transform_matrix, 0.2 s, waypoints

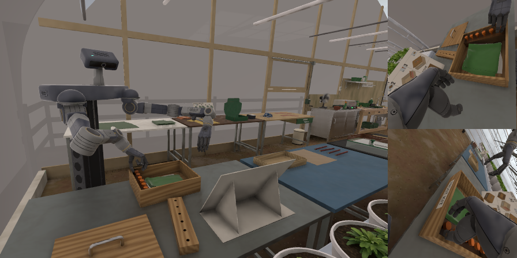R 313 -14 92, 15 -14 -98, 66 75 0, 41, tips 15 17 125, 24 73 125, 6 73 125, -10 40 66, -21 39 59. L 614 230 199, -1 0 -100, -9 100 0, 58, tips 15 -10 124, 21 -83 125, 4 -84 125, -13 -84 122, -28 -85 109. Base. Camera 1006 -855 589, -37 90 -23, 92 39 3
right matrix: -0.736 0.660 0.154 0.313 0.645 0.752 -0.137 -0.014 -0.206 -0.002 -0.978 0.092; gripper: 0.041; thumb: 0.015 0.017 0.125; index: 0.024 0.073 0.125; middle: 0.006 0.073 0.125; ring: -0.010 0.040 0.066; little: -0.021 0.039 0.059
left matrix: -0.996 -0.092 -0.008 0.614 -0.092 0.996 -0.001 0.230 0.008 0.000 -1.000 0.199; gripper: 0.058; thumb: 0.015 -0.010 0.124; index: 0.021 -0.083 0.125; middle: 0.004 -0.084 0.125; ring: -0.013 -0.084 0.122; little: -0.028 -0.085 0.109
base: 0.000 0.000 0.000

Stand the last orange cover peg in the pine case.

right matrix: -0.736 0.660 0.154 0.313 0.645 0.751 -0.137 -0.014 -0.206 -0.002 -0.979 0.096; gripper: 0.042; thumb: 0.016 0.016 0.125
left matrix: -0.996 -0.092 -0.008 0.614 -0.092 0.996 0.000 0.230 0.008 0.001 -1.000 0.199; gripper: 0.059; ring: -0.013 -0.083 0.122
